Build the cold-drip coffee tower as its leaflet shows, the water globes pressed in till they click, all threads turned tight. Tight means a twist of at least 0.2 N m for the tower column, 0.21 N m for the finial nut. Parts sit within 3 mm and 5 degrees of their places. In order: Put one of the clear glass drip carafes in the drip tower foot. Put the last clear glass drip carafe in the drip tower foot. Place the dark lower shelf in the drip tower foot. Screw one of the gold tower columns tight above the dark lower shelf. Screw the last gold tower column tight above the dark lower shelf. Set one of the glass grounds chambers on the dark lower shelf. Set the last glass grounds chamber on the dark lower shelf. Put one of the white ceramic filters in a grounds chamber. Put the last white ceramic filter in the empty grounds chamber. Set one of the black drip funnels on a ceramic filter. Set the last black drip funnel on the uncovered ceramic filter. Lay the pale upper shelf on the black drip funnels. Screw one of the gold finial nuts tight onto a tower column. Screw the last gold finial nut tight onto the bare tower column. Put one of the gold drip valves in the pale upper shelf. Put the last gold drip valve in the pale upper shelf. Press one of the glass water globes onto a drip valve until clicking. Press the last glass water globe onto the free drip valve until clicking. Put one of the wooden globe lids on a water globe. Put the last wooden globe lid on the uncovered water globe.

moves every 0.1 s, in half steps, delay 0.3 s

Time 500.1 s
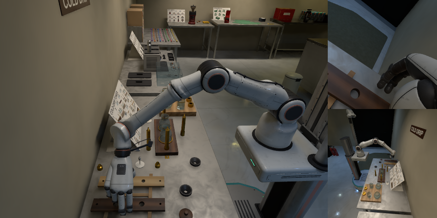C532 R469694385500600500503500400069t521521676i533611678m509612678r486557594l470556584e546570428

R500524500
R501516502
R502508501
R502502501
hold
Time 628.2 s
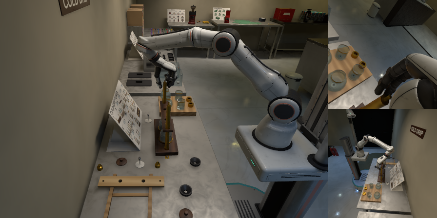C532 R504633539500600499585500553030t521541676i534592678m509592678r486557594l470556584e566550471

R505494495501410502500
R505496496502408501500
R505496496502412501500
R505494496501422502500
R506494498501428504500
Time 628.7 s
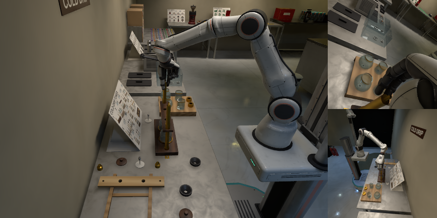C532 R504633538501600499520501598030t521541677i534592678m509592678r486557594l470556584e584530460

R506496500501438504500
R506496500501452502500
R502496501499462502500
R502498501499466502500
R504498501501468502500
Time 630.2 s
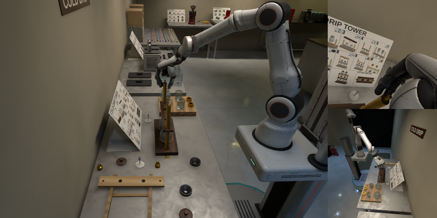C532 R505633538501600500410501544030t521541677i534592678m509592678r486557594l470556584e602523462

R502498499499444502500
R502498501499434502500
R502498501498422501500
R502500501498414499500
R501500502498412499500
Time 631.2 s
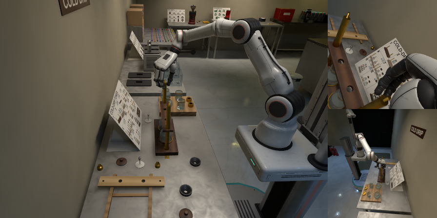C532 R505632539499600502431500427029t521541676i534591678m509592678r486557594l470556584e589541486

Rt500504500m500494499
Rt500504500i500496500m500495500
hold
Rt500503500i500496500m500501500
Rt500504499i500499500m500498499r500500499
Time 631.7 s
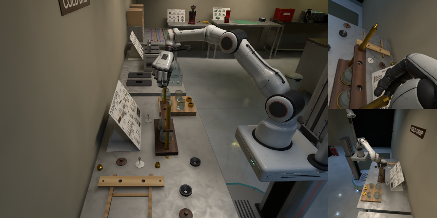C532 R505633540499600500458500409020t521546676i534588678m509586678r486557594l469556584e581555493

Rt501509497i499497499m500495498r500500496l501501496
R502498499500506500500t501511496i499497498m500493497
R503498497500534500500t501512496i499496498m500492497r500500496
R503496497500562500500t501515495i499495498m499491496r500500496l501501497
R503496495501578502500t502520493i499492497m499488495r500500496l501501497
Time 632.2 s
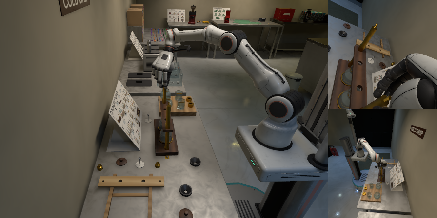C532 R505633540500600500458500409014t522549676i533584677m509585678r486557592l470556582e580555494

R503496495501586502500t502524491i498491497m499487494r500500496l501501497
R505496495502588501500t503528489i498489496m499485493r500501496l500501497
R503496495503588503500t503530488i498488496m499484493r500501496l500500497
R502496493503586503500r499501496l500501497
R503494495503574503500t503530488i498488496r499501496l500501497
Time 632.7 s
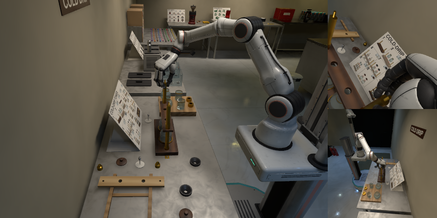C532 R505633539502600499412501452011t522551675i533583676m509584677r486557586l470558577e590539485

R503496495504560501500
R501496496504554501500r500502498l500501498
R501496496502552501500
R501496496502544499500
R501496496502536499500m500483492r499502499
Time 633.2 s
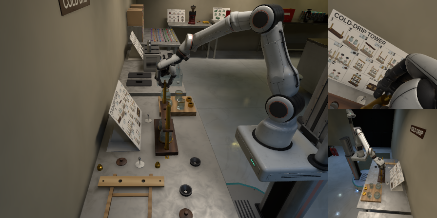C532 R505633539500600499402501519010t521552675i533583677m508584677r486559580l469559573e600526469

R501496496502532499500
R501496498502532499500
R501496496502532499500
R501496496501532498500
R501496496501532498500
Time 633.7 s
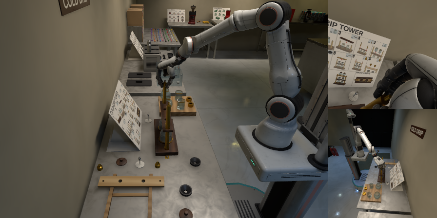C532 R505633538500600499416500554011t522552675i533583677m509584677r485561579l469560572e602523462

R501496496502534499500
R501496496502534499500
R501496496499534498500
R501496498499534498500
R501496496502536499500
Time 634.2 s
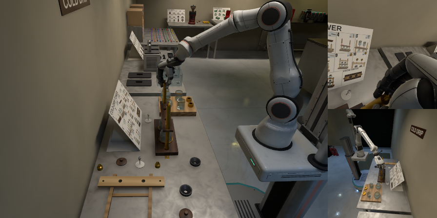C532 R505633538499600500436500577011t522552675i534583677m509585677r485561579l469560572e602522458

R499496496502550499500
R499496498499564498500
R499496498499576498500
R499496498499584498500
R499496498499590498500
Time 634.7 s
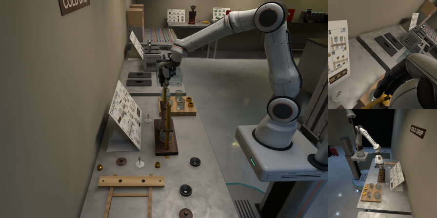C532 R505633538499600500471500596011t522552675i534583677m509585677r485561579l469560572e598523457

R500496500499590498500
R500496500499590498500
R500496500499588498500
R501496502498586499500
R502496501498578499500
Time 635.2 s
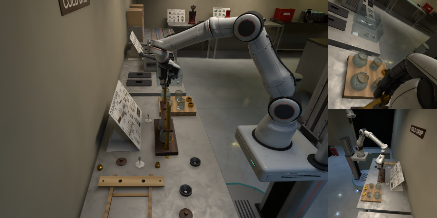C532 R504633539499600500549500587011t522552675i534583677m509584677r485561579l469560572e582532461

R502496499498568501500
R504496501498564501500
R504496499498554501500t501519493i498492497m499488495
R502496499498530501500t500505499i500498500m500497499
Rt500499500i500501500m500501500
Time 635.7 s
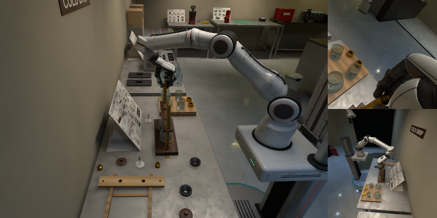C532 R504633539500600500595500532011t522551675i534583677m509584677r485561579l469560572e565553472

R503496497500500500500t500499500i500502500m500502500
Rt500499499i500502499
R501498498t500499500i500503500m500502500
Rt500494500i500506501m500506500r500499502l500499502
Rt500493501i500507501m500507500r501495505l501496504
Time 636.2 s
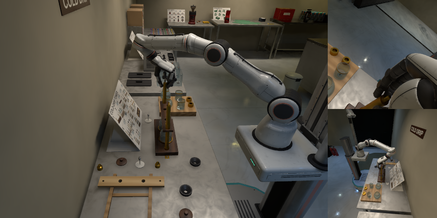C532 R504633539500600500599500514015t522549676i534585677m509586678r485561579l469560572e560563477

Ri500505501m500504500r500499507l500498506
Ri500501500r500499505l502497505
Rr500502507l501499507
Rl501499506
Rt500499500i500500501l500500505
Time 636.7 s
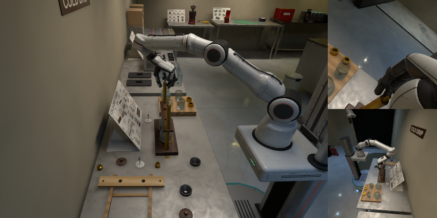C532 R504633539500600500599500514029t522542676i534592678m509593678r486558585l469557577e560563477

Ri500501500r500499502
hold
R503498497500492500500i500501500r500499501
R503496497500470500500r500499502
R503496497500448500500
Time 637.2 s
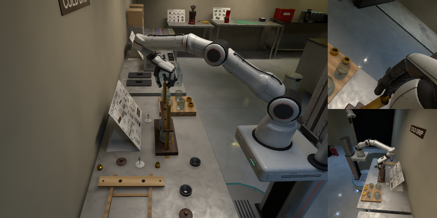C532 R504633539500600500599500514030t522541676i534592678m509592678r486559592l469555584e560563477

R503496495501440502500
R501496496502430501500
R501494496502420501500
R502494493502416501500
R505494495502414501500
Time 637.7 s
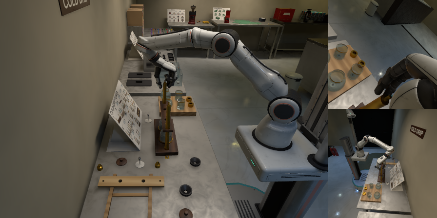C532 R504634539500600499586500551031t522541676i534593678m509592678r486558594l469556584e566551471

R505494496502412501500
R505494496501410502500
R505496496501410502500
R506496498501418502500
R506496498501426504500
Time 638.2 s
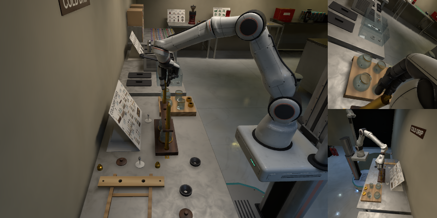C532 R504633538501600499523500597031t522540676i534593678m509592678r486558594l469556584e583531461

R504496499501434504500
R504494501501448504500
R504496501501460502500
R504496501501468502500
R504498501499468502500
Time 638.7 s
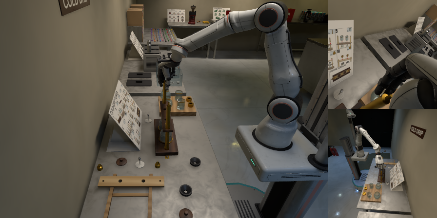C532 R505634538501600500454501589031t522540676i534593678m509592678r486558594l469556584e598523457

R502496501499468502500
R502496501501468502500
R502496501501468502500
R504498501498468501500
R502498501498466501500
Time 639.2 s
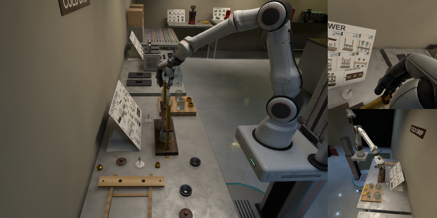C532 R505633538501600500428500570031t522540676i534593678m509592678r486558594l469556584e602522459

R502498501499468502500
R502498499499468502500
R502498499499466502500
R501496502498458501500
R502498501498450501500
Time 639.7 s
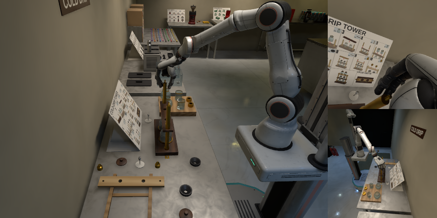C532 R505633538501600501411500545031t522540676i534593678m509592678r486558594l469556584e602523462

R502498501498444501500
R502498501498438501500
R502498501498424501500
R502500501498414501500
R501500504498410499500
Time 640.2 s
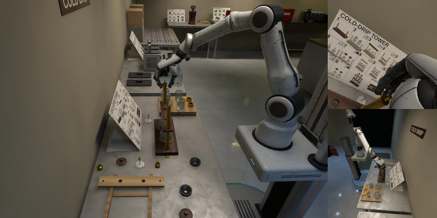C532 R505633538501600501400501502031t522540676i534593678m509592678r486558594l469556584e600526469

R501500504496412499500i500498500m500499500
R502500501495416497500t500502500
R502500499497420497500t500499500
R500500500497430497500t500503500i500498500m500499500
R499500498497458497500t501513497i499493498m500494498r500500497l501500498
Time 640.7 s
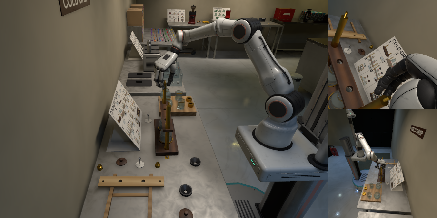C532 R505633539499600501429500429030t522540676i534592678m509592678r486558594l469556584e589541486

R501500498t500504500i500495500m500495500r500499500l501500500
Rt499502500i500495500
R503498497499500498500t499494502m500497502r500500502
Rt500505499i499497499m500497499r500501500
Rt502519494i498491497m499491496r500501497l500501497
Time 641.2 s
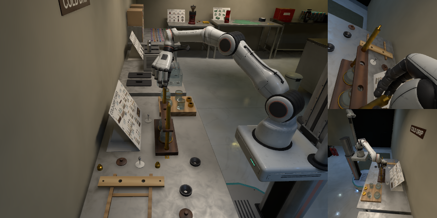C532 R505633540499600500464500407017t522547675i534586678m509587677r486557593l470555584e579557494

Rt503532489i497486495m499487493r500500496l501500496
Rt503526491i498488496r500500496l501501496
Rt503524492i498488496r500500496l501501496
R501496498500506500500t503526490i498486495m499486494r499500496
R503496497500530500500t503529488i498485494m499485493r499500496l500501497
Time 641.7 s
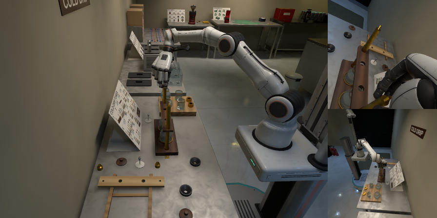C532 R505633540500600500464500407012t521550675i533582677m509584677r486557590l470556581e579558494

R503496497500558500500t503531488i497484494m499484493r500501496l500501497
R503496495501576502500i497484494r500501496l500501497
R503496495501582504500t504530488r500501496l500501497
R503496495503584503500r499501497l500501497
R503496495502588501500
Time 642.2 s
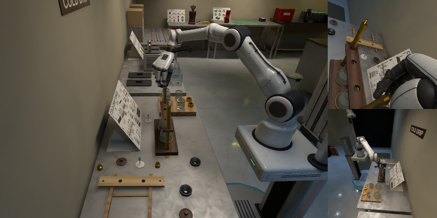C532 R505633539501600499438500421010t521551675i533582677m508583677r486558584l470558576e583551492

R503496495503588503500r500502498
R503496495503580503500
R503496495502574501500
R503496495502564501500r499502499
R503496495504550501500
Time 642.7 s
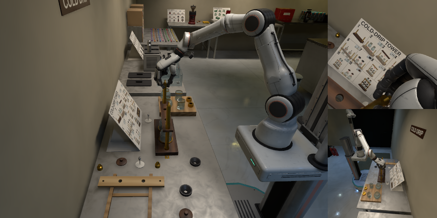C532 R505633539501600499401501489010t520551675i534581677m508583677r486559580l469559573e596531476

R503496497504542499500
R501496498502540499500t508530488
R501496498502538499500
R503496497502536499500
R503496497502534499500
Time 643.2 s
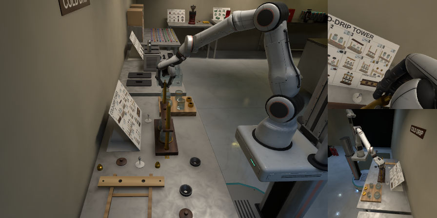C532 R505633538500600499408501539010t517551675i534580677m508584677r485561580l469559573e602524465

R504496499502534499500t511530488m500482492
R502496499501534498500
R502496499501534498500t513529489
R503496497501536498500
R503496497502540499500t515530489
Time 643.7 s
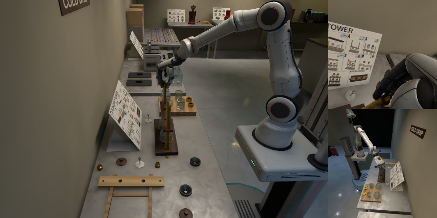C532 R505633538499600499425500567009t515552675i534579677m508585677r485561580l469559573e602522460

R504496499502544499500
R504496499501544498500t517530488m499480491
R502496501501544498500
R504496501499532498500t519529488
hold
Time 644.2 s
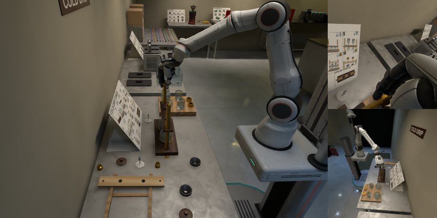C532 R504633538499600500453500588008t514553674i534578676m509587678r485561580l469559573e600522457

hold
Rt516525491i497490496m499481492
Rt508511497i499496498m500492497
R506496500500504500500t500499500i500501500m500500501
Rt500499500m500501500
Rt500498500i500502500m500501500
